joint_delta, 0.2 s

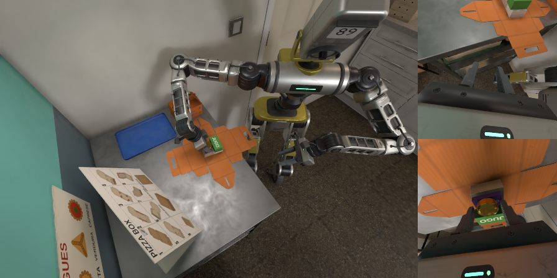R joints 75 102 -92 116 108 -80 73, 243 -391 912, -19 35 -92, -89 -46 1, 57. L joints 49 38 -73 130 -116 56 -6, 293 -40 926, 2 -72 -69, -100 -2 0, 40. Torso joints 423. Base. Camera 723 -297 1696, -55 -9 -83, -11 99 -4

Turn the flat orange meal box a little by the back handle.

R515512532500511461479500 L500500500501500500500500 B500500500
